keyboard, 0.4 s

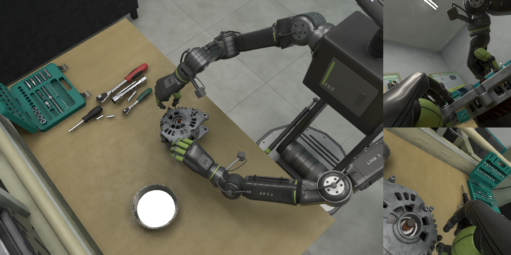R -89 1092 678, -1 100 1, -96 -1 -28, 11, tips 15 28 125, 15 65 126, 6 44 74, -10 40 66, -22 39 60. L -52 1090 518, -73 46 51, 38 89 -26, 10, tips 16 -33 124, 23 -57 125, 4 -58 125, -12 -54 121, -28 -56 109. Camera 1968, -1 88 47, 100 1 0

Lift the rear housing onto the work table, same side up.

R> f10 L> x9
